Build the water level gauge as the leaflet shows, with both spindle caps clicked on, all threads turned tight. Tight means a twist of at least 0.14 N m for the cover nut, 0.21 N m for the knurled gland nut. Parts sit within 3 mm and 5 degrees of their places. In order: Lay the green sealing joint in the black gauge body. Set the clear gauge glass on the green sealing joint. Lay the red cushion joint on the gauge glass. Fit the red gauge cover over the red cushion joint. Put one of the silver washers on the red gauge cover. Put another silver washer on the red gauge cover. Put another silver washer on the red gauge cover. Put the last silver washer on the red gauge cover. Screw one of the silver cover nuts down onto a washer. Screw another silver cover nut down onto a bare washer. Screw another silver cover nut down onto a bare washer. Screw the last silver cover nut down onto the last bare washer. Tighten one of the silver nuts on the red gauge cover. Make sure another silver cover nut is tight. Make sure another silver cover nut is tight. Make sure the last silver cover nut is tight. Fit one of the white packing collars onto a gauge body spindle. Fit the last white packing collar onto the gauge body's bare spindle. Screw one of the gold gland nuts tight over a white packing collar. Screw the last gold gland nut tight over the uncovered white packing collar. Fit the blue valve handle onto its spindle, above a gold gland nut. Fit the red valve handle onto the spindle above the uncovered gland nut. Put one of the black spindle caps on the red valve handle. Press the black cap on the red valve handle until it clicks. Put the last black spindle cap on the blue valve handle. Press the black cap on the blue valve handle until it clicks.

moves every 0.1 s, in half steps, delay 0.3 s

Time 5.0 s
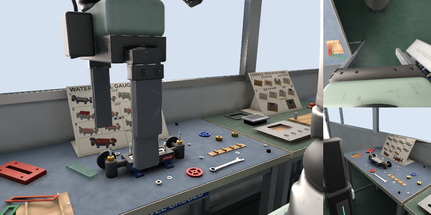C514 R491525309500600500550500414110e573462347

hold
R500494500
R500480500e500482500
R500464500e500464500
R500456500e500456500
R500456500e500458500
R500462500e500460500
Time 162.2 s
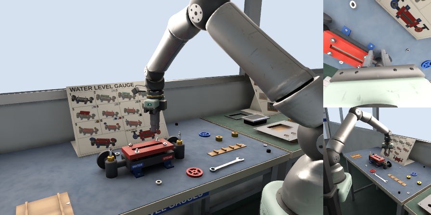C514 R497580475500600500530500595024e530477402

R563526579500464500500
R552528566500470500500
R534530543502480500500
R518528520502490502500
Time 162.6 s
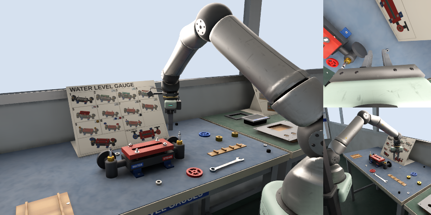C514 R512585494500600500500500600027e537483417

R507516507
R502504504500500500500
R498500500
hold
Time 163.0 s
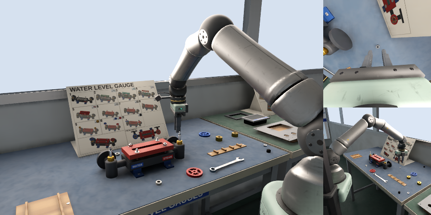C514 R519591502500600500486500599027e541489425

hold
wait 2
R500516500500512500500
R500532500500524500500
R500546500500526500500
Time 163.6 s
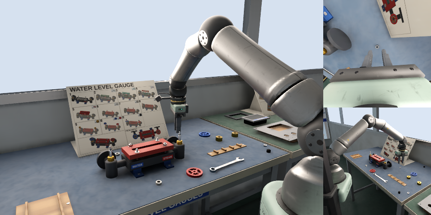C514 R519591503500600500486500599027e541490426

R500548500500524500500
R498540500500514500500
R498526500
R500512498
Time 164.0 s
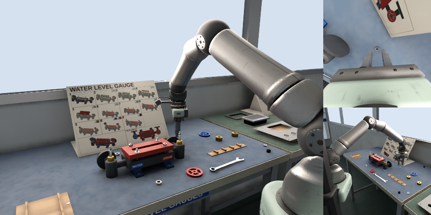C514 R519597503500600500500500600027e539493427

hold
hold
R500500500500500500473
hold
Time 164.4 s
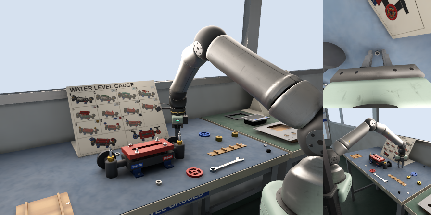C514 R519604503500600500507500600027e538497428

hold
hold
hold
hold
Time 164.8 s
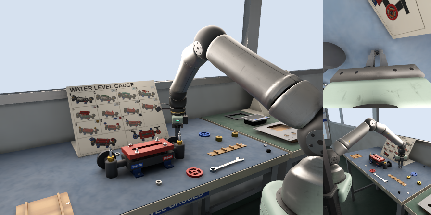C514 R519604502500600500507500600012e538496428

R498476500500498500500
R495452494500490500500
R488432479500468500500
R481424466500446500500
R476436454500430498500e523444466
R471454448500418498500e523452470
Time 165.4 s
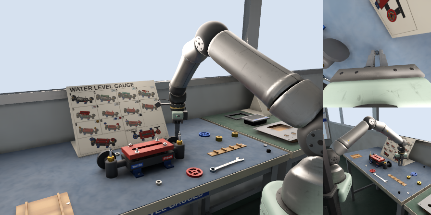C514 R518597501500600500500500600012e538493427

R471468446498414500500e518460472
R469476447498414500500e516466474
R469482447500414500500
R469486447500416500500
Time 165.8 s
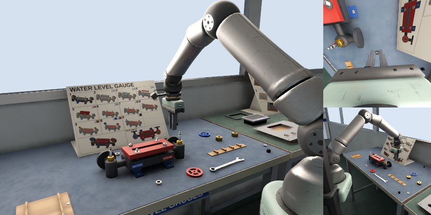C514 R512584491500600500446500584012e543481419

R469488445498414500500
R469488445498414500500
R471488446500414500500
R471488446500414500500
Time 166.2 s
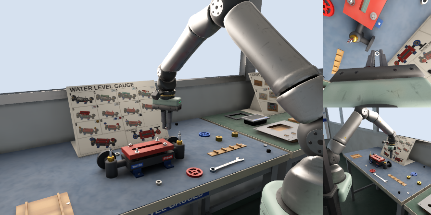C514 R506580479500600500406500533012e546474414

R469488447498416500500
R469490447498416500500
R469488447500414500500
R471488444500414500500
